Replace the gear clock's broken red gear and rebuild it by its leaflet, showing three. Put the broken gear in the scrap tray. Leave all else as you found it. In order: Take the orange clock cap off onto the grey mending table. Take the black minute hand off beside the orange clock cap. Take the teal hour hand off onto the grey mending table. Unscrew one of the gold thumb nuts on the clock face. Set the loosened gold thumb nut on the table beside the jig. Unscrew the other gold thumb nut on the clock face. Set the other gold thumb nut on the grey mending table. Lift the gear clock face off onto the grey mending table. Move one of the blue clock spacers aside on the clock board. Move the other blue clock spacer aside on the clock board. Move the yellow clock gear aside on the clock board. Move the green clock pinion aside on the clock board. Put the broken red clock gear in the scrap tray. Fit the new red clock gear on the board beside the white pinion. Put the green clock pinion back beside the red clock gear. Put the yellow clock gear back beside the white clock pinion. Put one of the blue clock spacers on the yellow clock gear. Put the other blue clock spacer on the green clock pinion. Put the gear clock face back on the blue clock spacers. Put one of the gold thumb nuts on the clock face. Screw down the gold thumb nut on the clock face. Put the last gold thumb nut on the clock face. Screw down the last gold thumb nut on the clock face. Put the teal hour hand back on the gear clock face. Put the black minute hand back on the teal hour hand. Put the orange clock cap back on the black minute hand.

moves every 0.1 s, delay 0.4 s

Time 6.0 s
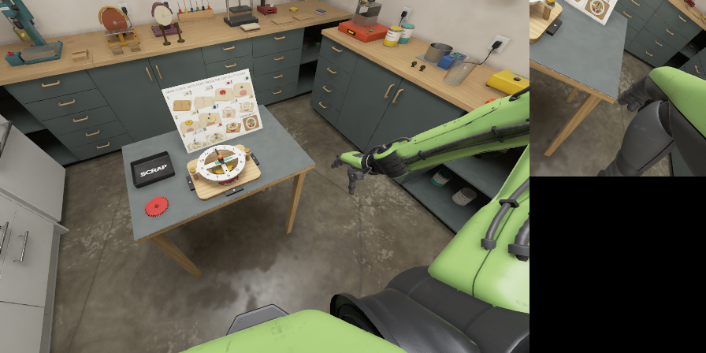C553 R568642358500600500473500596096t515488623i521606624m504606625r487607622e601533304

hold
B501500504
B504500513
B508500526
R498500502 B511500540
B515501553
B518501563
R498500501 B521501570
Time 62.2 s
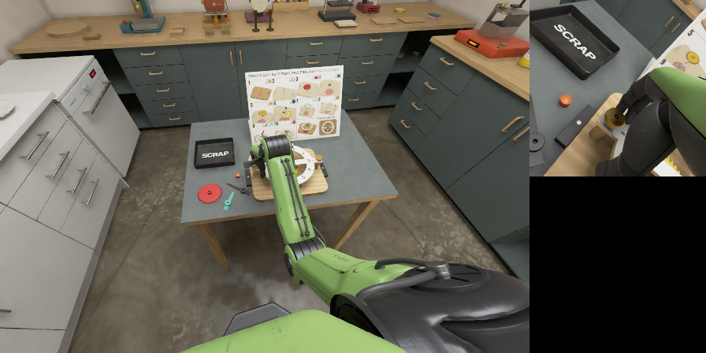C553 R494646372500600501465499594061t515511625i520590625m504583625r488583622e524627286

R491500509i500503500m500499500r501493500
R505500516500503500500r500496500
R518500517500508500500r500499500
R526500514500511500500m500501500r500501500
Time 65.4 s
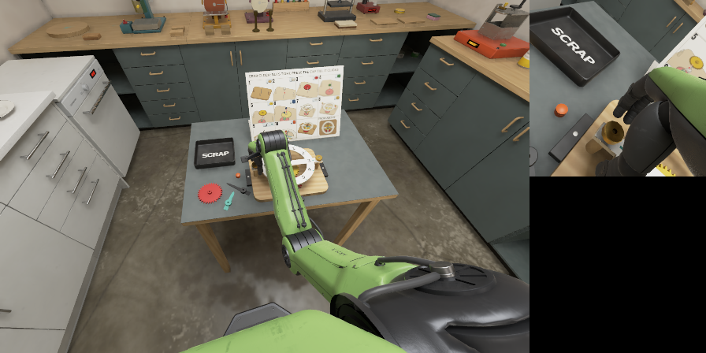C553 R492647377500600500465500594056t515511625i521582625m504582625r487583622e523624290

Rt500504500i500495500m500495500r500495500
Rt500505500i500496500m500495500r500495500
Rt499505500i500496500m500495500r500495500
Rt499505500i500496500m500495500r500494500
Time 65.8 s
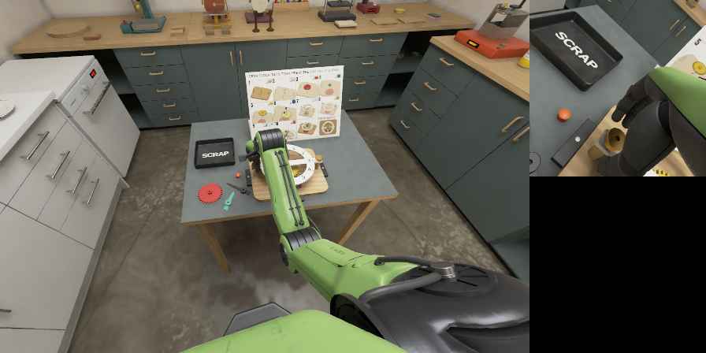C553 R491646378500600500464500593044t515517625i521575625m504575625r487576622e522623291

Rt500505500i500496500m500495500r500494500
Rt500505500i500496500m500495500r500494500
Rt500506500i500496500m500495500r500494500
Rt500506500i500496500m499500500r500494500
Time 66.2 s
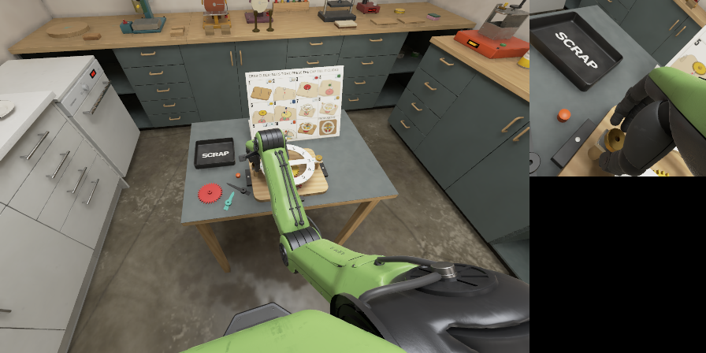C553 R491646378500600500464500593033t515522625i521569625m504569625r487570622e522623291

Rt500501499i500495500r500494500
Rt500505499i500498500m500497499r500498500
Rt501510497i500496498m501495498
hold
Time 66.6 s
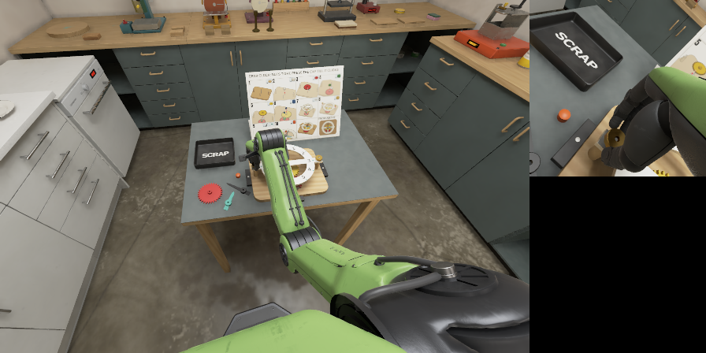C553 R491646378500600500464500593023t515527625i521565625m504564626r487562622e522623291

R500500500t501511497i500496498
Ri499495499
Rm500495499
Rt500509498
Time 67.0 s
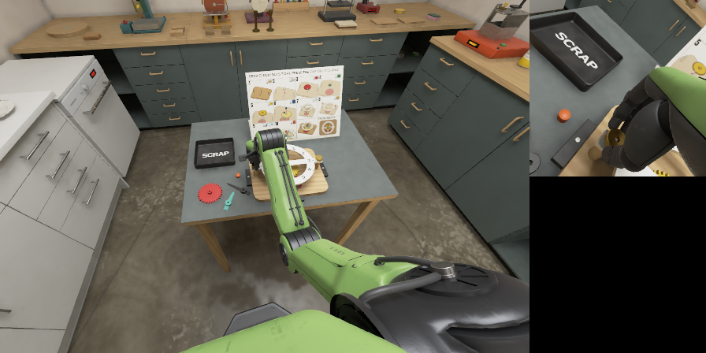C553 R491646378500600500464500593021t515528625i521563626m504564626r487558622e522623291

R500498500
R500497500
R500497500
hold
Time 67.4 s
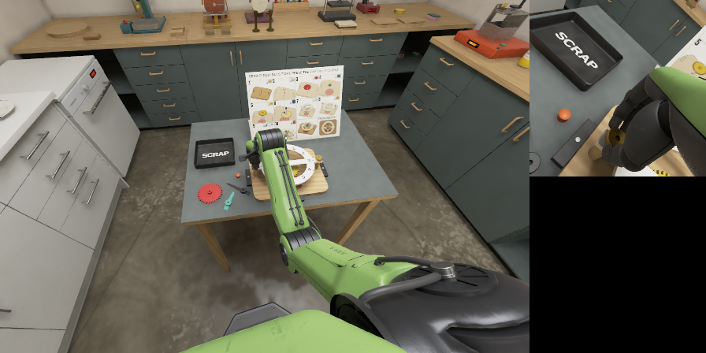C553 R491646378500600500464500593020t516529624i521564625m504565625r487558622e522623291

hold
hold
R499496500
R500491500
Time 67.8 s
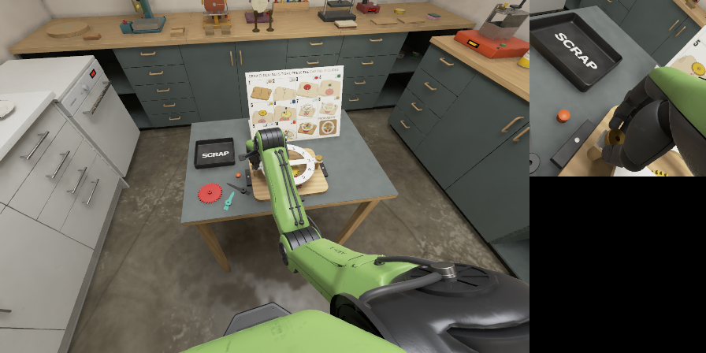C553 R491645378500600500464500593020t516529624i521564625m504564626r487558622e522623291

R503484501t499510497
R509482502500503500500
R522485506500508500500
R535490509500513500500
R544494511500516500500
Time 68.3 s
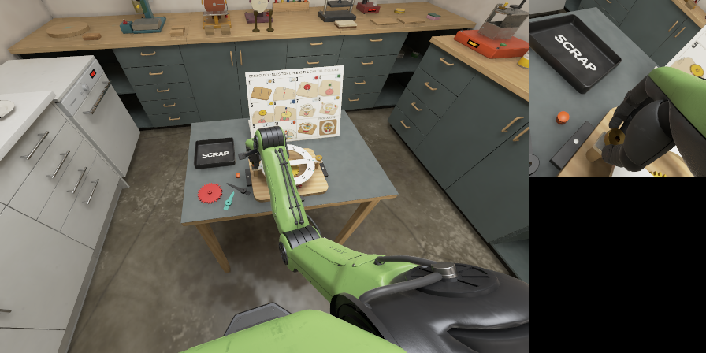C553 R491643378500600500463500593020t516529624i521564625m504564626r487558622e522623292

R547496512500517500500
R548497512500518500500
R548497513500518500500
R548499513500518500500
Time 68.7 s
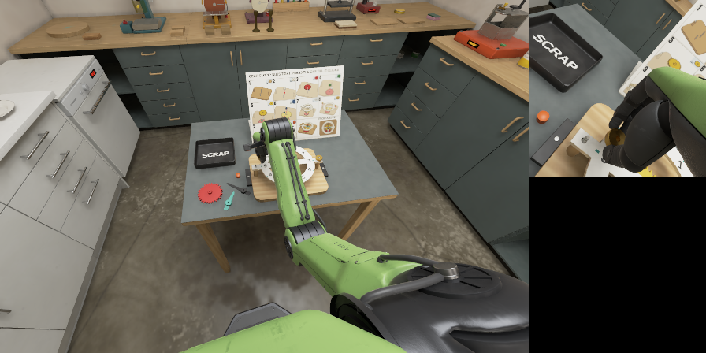C553 R499637380500600500473500596020t515529624i521564625m504564626r487558622e527622295

R549500513500518499500
R550503512500517499500
R551505512500517499500
R550506512500517500500
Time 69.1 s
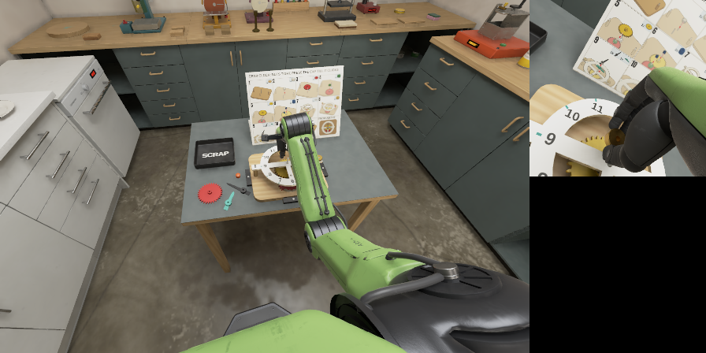C553 R518636385500600500498500600020t515529624i521564625m504564626r487558622e539621298

R550507512501517500500
R549510512501516500500
R548515512500514500500t500511497i500494498m500494497
R543523510500511499500t501512497i500493498
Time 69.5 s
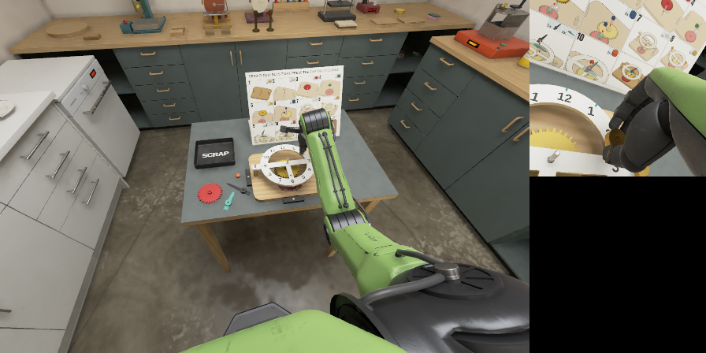C553 R538637390500600500523500597020t515529624i521564625m504564626r487558622e551618301

R537531508500508499500t501514496m500493497
R529536506500505500500i500493498
R521536505m501494498
R513531502
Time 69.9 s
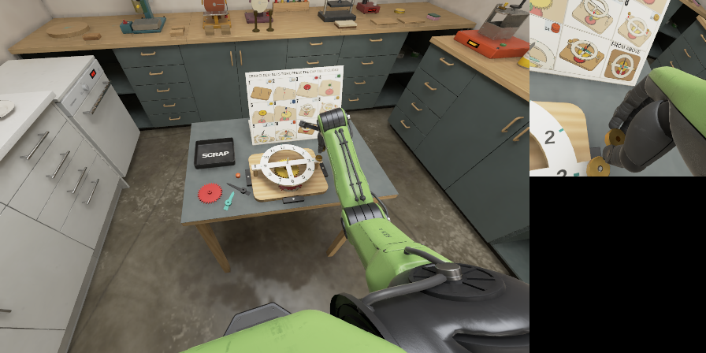C553 R558642396500600500545500590020t515529624i521563625m504564626r487558622e560614303

R506525500501498499500
R501517499
R500512499500498500500t500509498i499496499m500494498
hold
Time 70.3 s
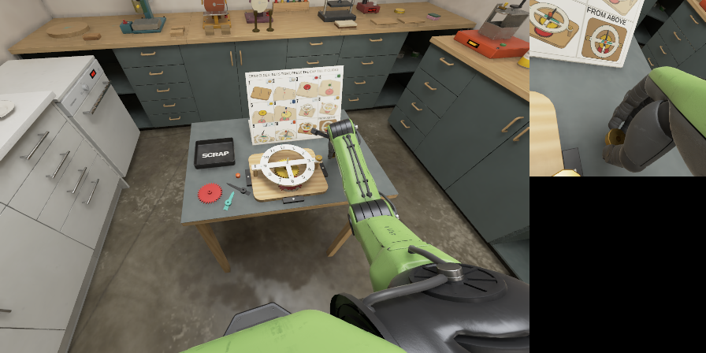C553 R570656399500600500552500585019t515529624i521563625m503564625r487558622e563612304

R500501500
hold
hold
Rt500505499i500498499m500497499
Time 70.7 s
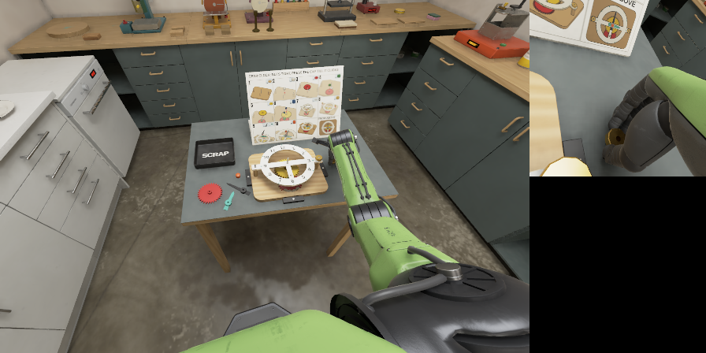C553 R572664399500600500550500587019t515529624i521563625m504564626r487558622e563613303

Rt500501500i501500500m500499500
Rt500499500i500502500m500502500r500502500
Rt500497500i500503500m500503500r500503500
Rt500496500i499504500m500504500r500505500
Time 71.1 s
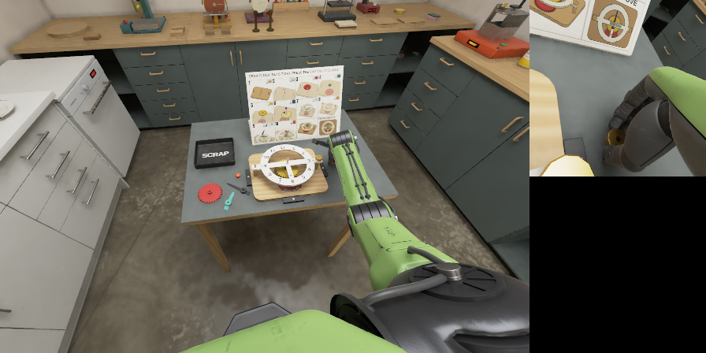C553 R572664399500600500550500587020t515529624i521563625m504564626r487558622e563613303

Rt500492500i500508500m500508500r500512500
Rt500491500i500510500m500510500r500515500
Rr500513500
R499500500t500497500
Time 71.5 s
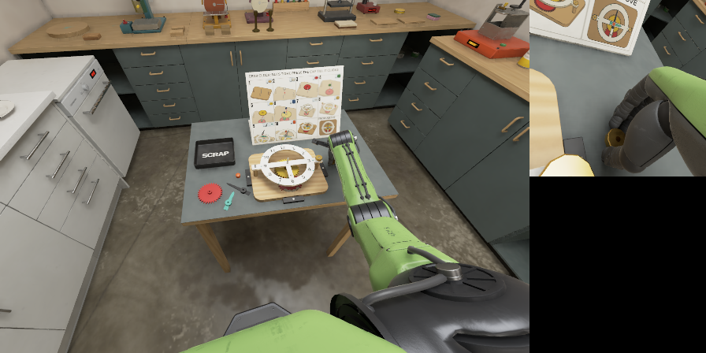C553 R572664399500600500550500587025t515526625i521566625m503566626r487561622e563613303

hold
hold
hold
R500496500
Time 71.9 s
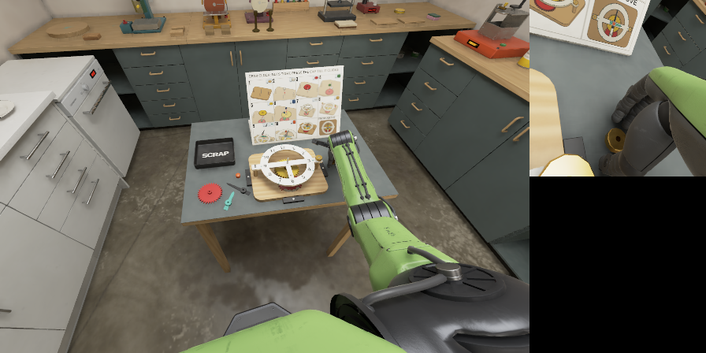C553 R572664399500600500550500587044t515518625i521576625m503576626r487576622e563613303

R500490500500501500500
R500482499501502500500t500493500i500507501m501506500r500506500
R499474499501503500500i500507501
R495467495500503500500i500505500
R489461491
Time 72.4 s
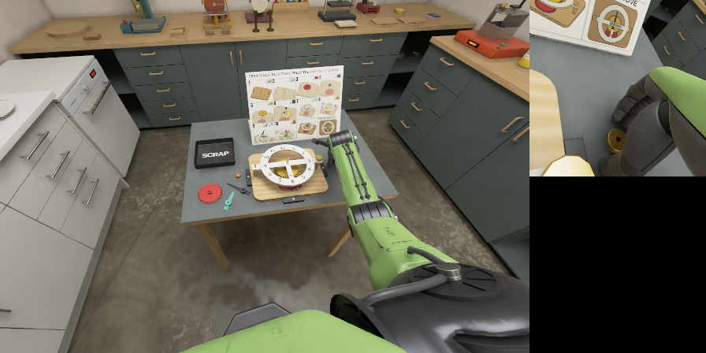C553 R572663399500600500550500587044t515517625i521576625m503577626r487577622e562613303

R481462483
R474467477499498500500
R470479474499496500500
R470492475499494500500
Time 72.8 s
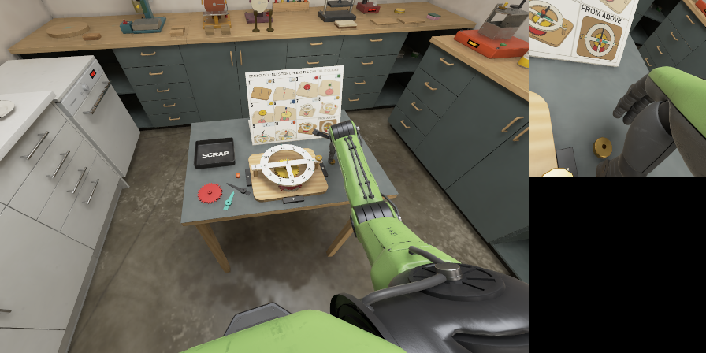C553 R570652397500600501553499585057t514511625i521582626m504583626r487583622e564613303

R476505480499494500500
R485512489499495500500
R493512496
hold
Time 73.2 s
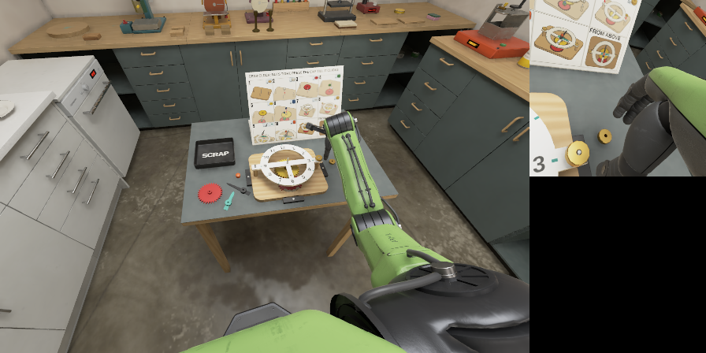C553 R560640388500600501550499586057t514511625i521583625m504583626r487583622e564616299

R499502500
R499501500500500500500
hold
R499503500
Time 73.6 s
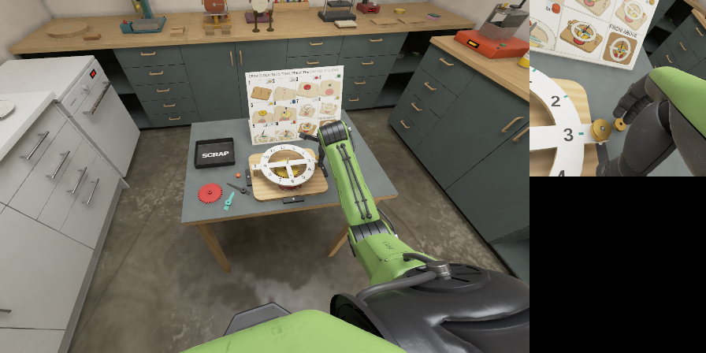C553 R555644384500600500545500589057t514511625i521583625m504583626r487583622e563620294

R498507499500499500500
R496508494500498500500
R494504488500498500500
R490501489500497500500
R486500497500494500500
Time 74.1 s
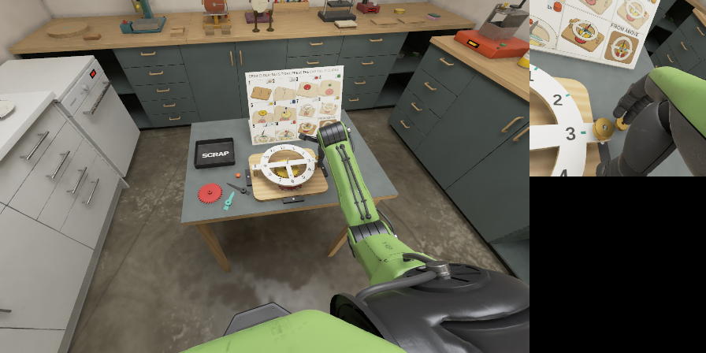C553 R555645384500600500545500589057t514511625i521583625m504583626r487583622e563620294

R481500504500492500500i500493500
R478500506500492500500i501489501
R476500504500492500500i501488500
R476500503500492500500m501491499
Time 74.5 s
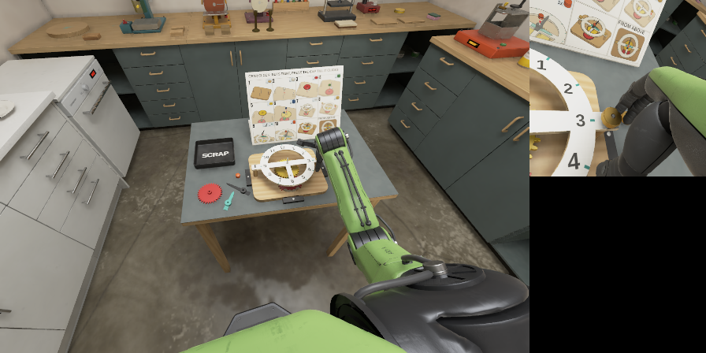C553 R552647381500600500541500591061t514511625i520591625m504583626r487583622e562622291

R482500506500494500500i500501500m501490499
R491500512r503491499
R505500511500502500500i500504500m500501500r502491499
R519499504500507500500r501497500
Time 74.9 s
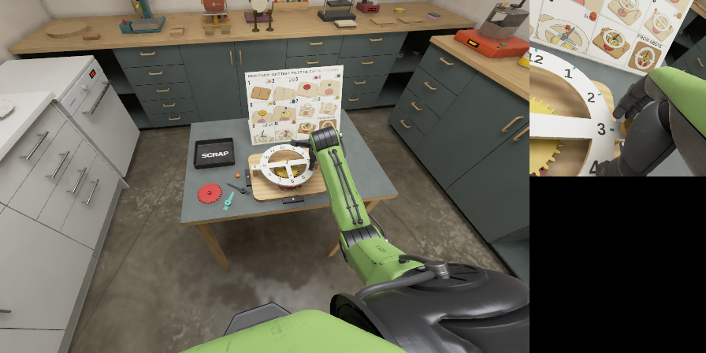C553 R545646383500600500531500595059t515510625i521580625m504588626r485590622e558622292

R528500495500511500500i500501500r500501500
R529500490500512500500
R521500486500509500500r499502500
R506499484
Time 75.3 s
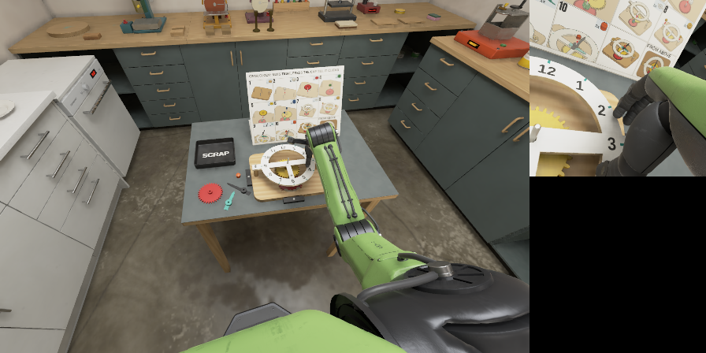C553 R544646387500600500530500596057t515510625i521583625m504582625r488582621e555621295

R494500488500499500500
R486500497500495500500
R481500504499492500500i500493500
R478500506499491500500i501489500
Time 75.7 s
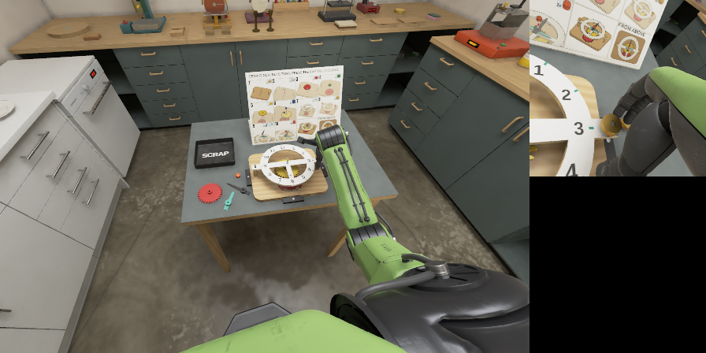C553 R554647383500600500543500590058t515510625i521583626m504583625r488583621e562621293

R476500505500491500500i501488500
R476500503500492500500i500492500m502491499
R482500506500494500500i500500501m501490499
R491500512i500503500r502491500
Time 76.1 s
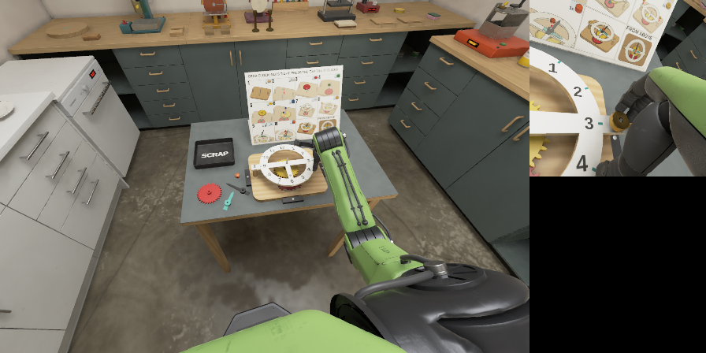C553 R549646382500600500537500593064t515510625i521589625m502589626r487584621e560622291

R505500511500502500500i500504500m500500501r502491500
R518500504500507500500r501497500
R527501495500511500500m500502500r500501500
R529500490500512500500
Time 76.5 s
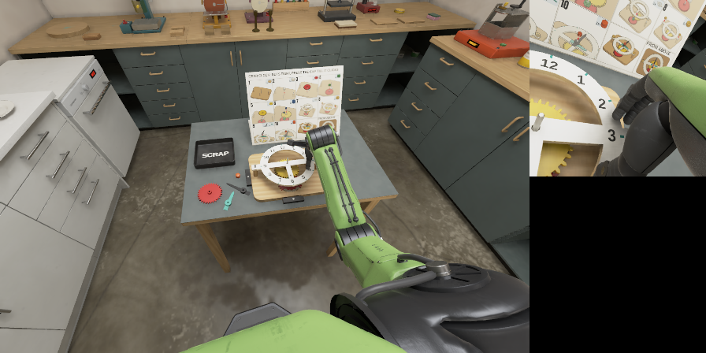C553 R542646385500600500528500596056t515510625i521580626m504581625r487587621e556622293

R521499486500509500500
R506499484
R494500488500499500500
R486500497500495500500
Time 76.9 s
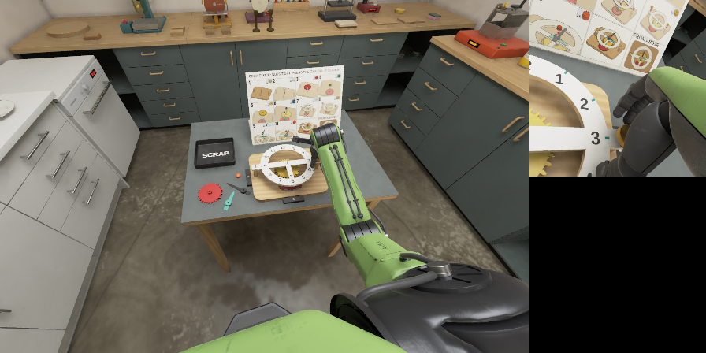C553 R550647385500600500538500593058t515510625i521583625m504582625r488583621e558621294

R481500504500492500500i500493500
R478500506500491500500i501489500
R476500504500491500500i501488500
R476500503500491500500i500493500m502491500
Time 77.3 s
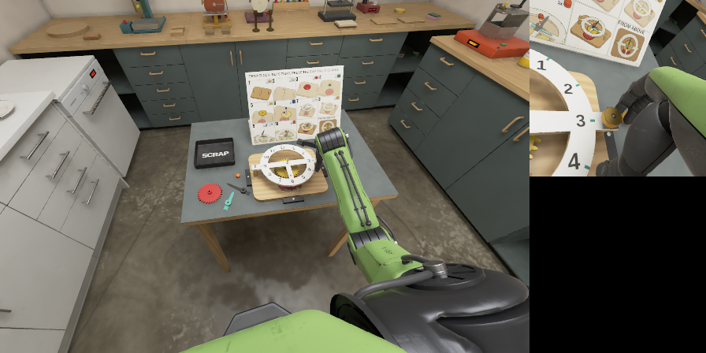C553 R552646380500600500542500591062t515510625i520591625m504583625r488583621e563622290

R481500506499493500500i500500501m501489500
R491500512499497500500i500503501r502491500
R505501512500502500500i500503500m500500499r502491500
R519500504500507500500m500502500r501497500
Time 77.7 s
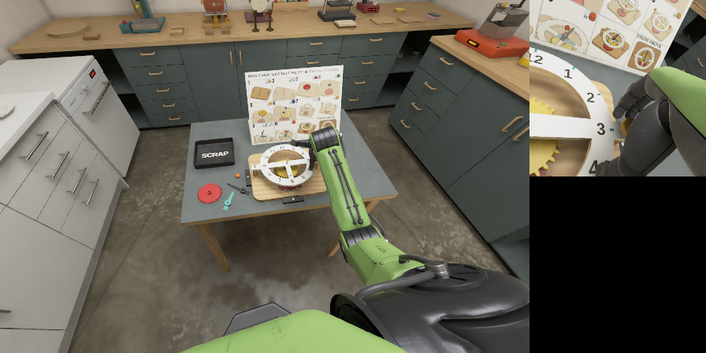C553 R545646383500600501531499595059t515510625i521580625m504589625r486590621e558623292

R527500495500511500500r500501500
R529499490500512500500i500501500
R522500490500510500500m500501500
R511500495
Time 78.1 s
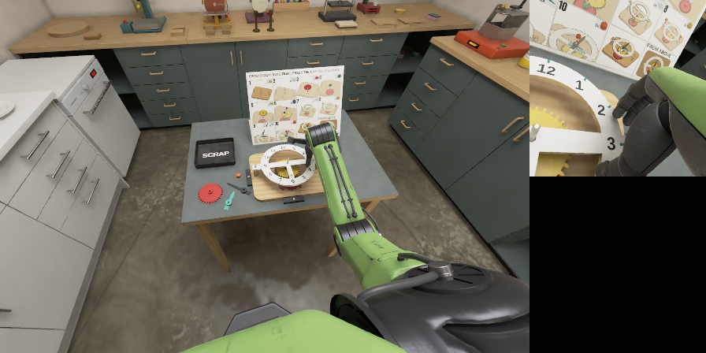C553 R545647387500600500530500596057t515510625i521582626m504581625r488582621e555621295

hold
R500500500500500500500
hold
R499499496
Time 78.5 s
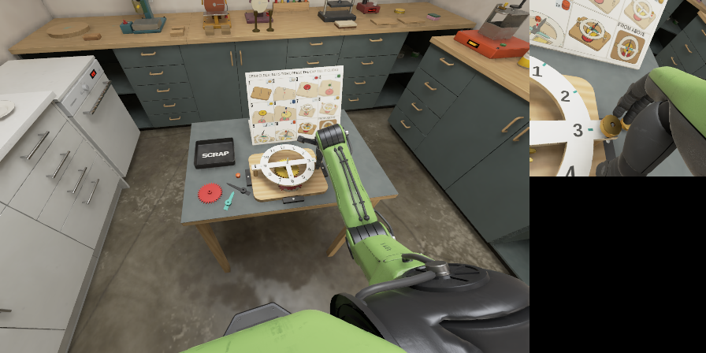C553 R554646384500600500543500590058t515510625i521583626m504583625r488583621e562621293

R496499489500499500500
R491500490500497500500
R486500497500494500500
R481500504500492500500i500493500
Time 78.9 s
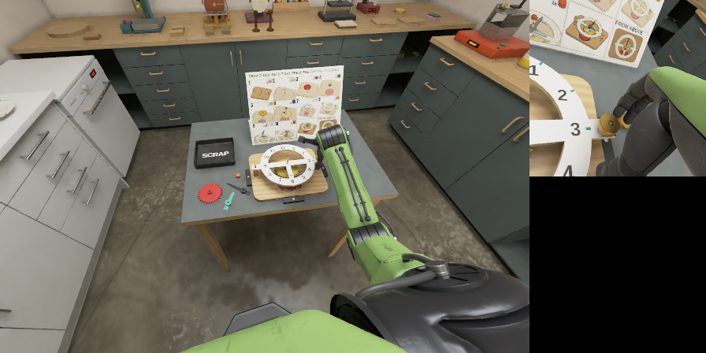C553 R554647383500600500544500590058t515510625i521583626m504583625r488583621e562621293

R478500506500492500500i501490500
R476500505500492500500i500489500
R476500503500492500500i500493500m502492500
R481500506500494500500i500500501m501490499
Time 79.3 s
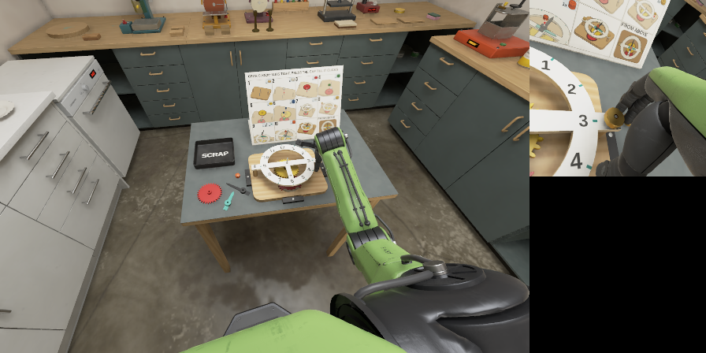C553 R551646381500600500539500592062t515510625i520591625m504584625r488583621e561622291

R491501512i500503500r502492500
R505501512500502500500m500500499r501491500
R519500504500507500500m500502501r500497500
R528500495500511500500m500502501r500501500
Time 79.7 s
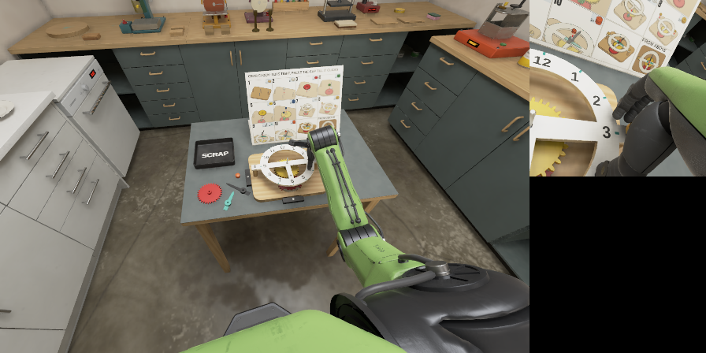C553 R543646384500600500529500596057t515510625i521579625m504584626r486591621e557622292

R529499489500512500500
R521499486500509500500
R506499484
R493500488500499500500
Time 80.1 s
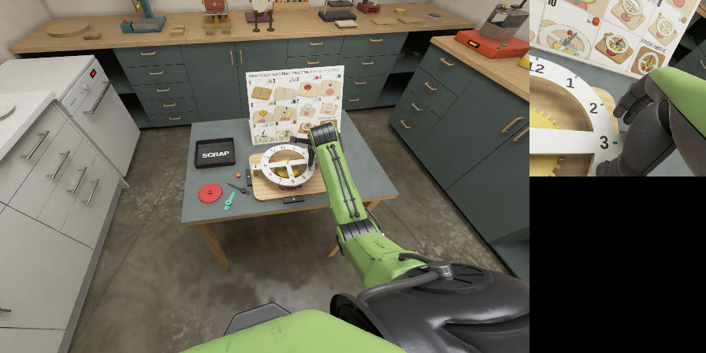C553 R547647386500600500534500594058t515510625i521583625m504583625r488582621e557621295

R486500497500495500500
R482500504500492500500i500493501
R478500506500491500500i501489501
R476500505500491500500i501489500m501497499
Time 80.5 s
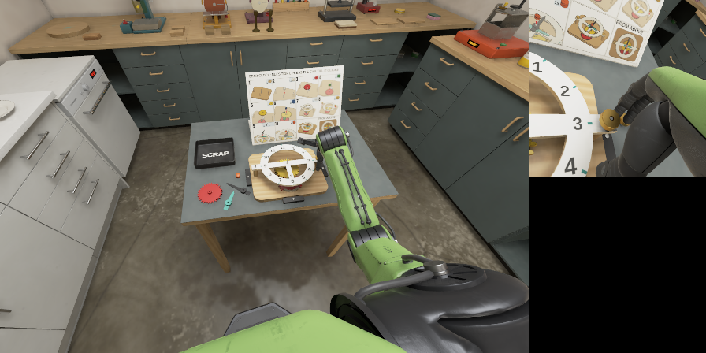C553 R553646381500600500543500590060t515510625i521587625m504583626r488584621e563621291

R475500504499491500500i500492500m502492499
R481500506i500501500m501490499
R491500512500497500500r502492500
R506500511500502500500m499500500r501491500
